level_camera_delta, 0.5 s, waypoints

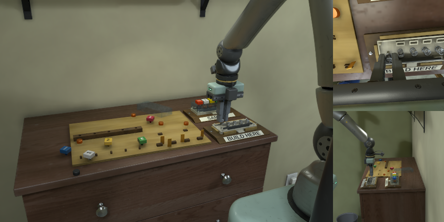R 193 377 860, 0 100 0, 93 0 37, 11. Base. Camera 433, 1 38 92, 100 -2 0

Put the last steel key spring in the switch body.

R500504499500500500498
